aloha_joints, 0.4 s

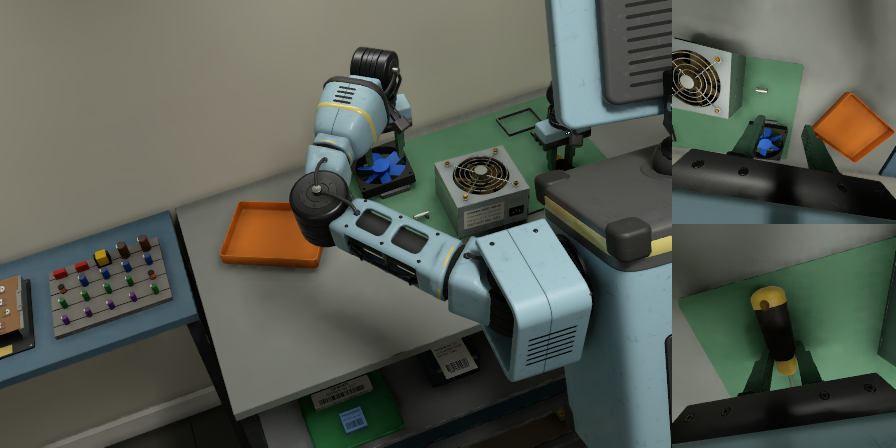R joints 103 16 -96 64 85 -79 46, 595 -114 24, -1 -1 -100, -5 100 -1, 30. L joints 115 45 -81 85 -89 100 -142, 561 295 221, 0 -1 -100, 3 100 -1, 52. Torso joints 440. Base. Camera -572 575 1235, 69 -10 -71, -26 -96 -13
[2.008, 0.787, -1.410, 1.478, -1.557, 1.754, -2.477, 0.47, 1.801, 0.286, -1.681, 1.121, 1.490, -1.373, 0.801, 0.28, 0.440, 0.000, 0.000, 0.000]

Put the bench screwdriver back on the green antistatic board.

[2.008, 0.787, -1.410, 1.478, -1.557, 1.754, -2.477, 0.47, 1.798, 0.286, -1.681, 1.121, 1.487, -1.369, 0.802, 0.46, 0.440, 0.000, 0.000, 0.000]
